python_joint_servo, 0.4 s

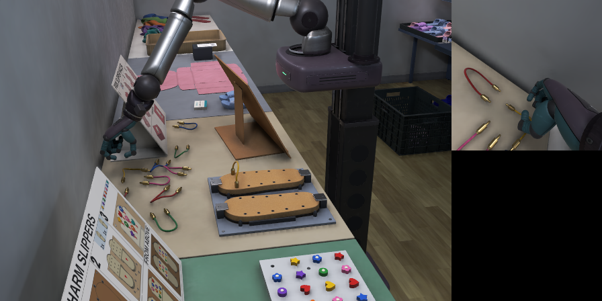R joints 14 73 32 80 72 -19 -91, 670 98 67, -5 7 -100, 100 5 -5, 12, tips 17 28 106, 17 66 108, 7 43 74, -10 40 66, -22 39 60. Torso joints 825. Base. Camera 495 1451 689, -10 -90 -42, -99 13 -4
arm.servo_j([0.241, 1.276, 0.553, 1.399, 1.256, -0.329, -1.587])
arm.gripper.move(0.012)
arm.move_thumb(0.017, 0.028, 0.106)
arm.move_index(0.017, 0.066, 0.108)
arm.move_middle(0.007, 0.043, 0.074)
arm.move_ring(-0.010, 0.040, 0.066)
arm.move_little(-0.022, 0.039, 0.060)
torso.move(0.825)
base.move(0.000, 0.000, 0.000)

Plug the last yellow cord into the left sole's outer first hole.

arm.servo_j([0.496, 1.440, 0.802, 1.312, 1.800, -0.216, -2.443])
arm.move_middle(0.007, 0.044, 0.074)
arm.move_ring(-0.010, 0.040, 0.065)
arm.move_little(-0.021, 0.039, 0.060)
